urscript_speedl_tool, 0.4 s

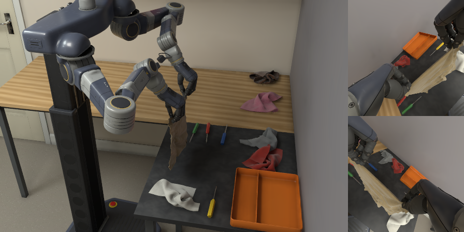R -13 832 1305, -8 99 8, 99 9 -8, 0, tips 12 41 125, 18 52 126, 3 52 125, -13 47 122, -28 49 109. L 36 833 1483, -10 99 -3, -89 -8 44, 0, tips 15 -45 123, 21 -50 126, 6 -48 125, -12 -47 122, -28 -49 109. Base. Camera 1129, -1 54 84, 100 1 0

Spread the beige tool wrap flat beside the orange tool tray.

speedl(in_tool([0.000, 0.000, -0.002, 0.00, 0.00, 0.00]), a=5) # right
rq_move(255) # right
set_thumb([0.000, 0.000, 0.000]) # right
set_index([0.000, 0.000, 0.000]) # right
set_middle([0.000, 0.000, 0.000]) # right
set_ring([0.000, 0.000, 0.000]) # right
set_little([0.000, 0.000, 0.000]) # right
speedl(in_tool([0.000, 0.001, -0.003, 0.00, 0.00, 0.00]), a=5) # left
rq_move(255) # left
set_thumb([0.000, 0.000, 0.000]) # left
set_index([0.000, 0.000, 0.000]) # left
set_middle([0.000, 0.000, 0.000]) # left
set_ring([0.000, 0.000, 0.000]) # left
set_little([0.000, 0.000, 0.000]) # left
set_base([0.000, 0.000, 0.000])
